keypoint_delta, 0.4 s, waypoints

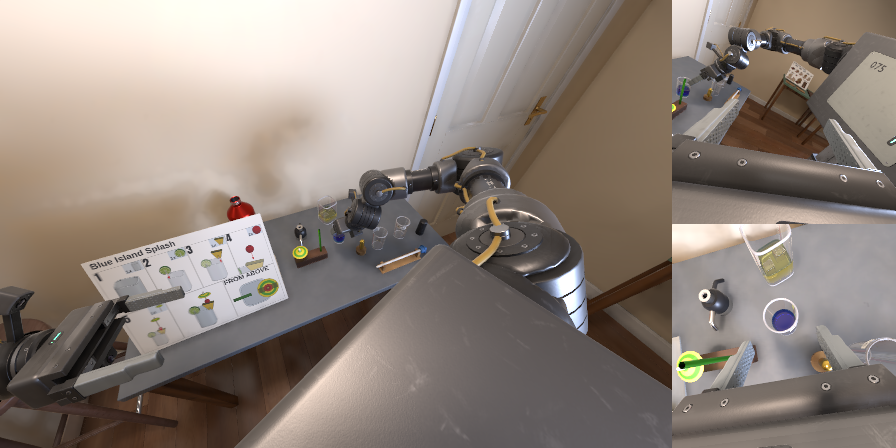R 31 601 530, -21 84 50, 92 0 39, 81. L -245 329 112, 93 7 35, 35 -34 -87, 110. Base. Head -42 48. Camera 719, 0 74 68, 100 0 0

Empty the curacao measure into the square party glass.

R486556532504499503495499499 L499500501 B500500500
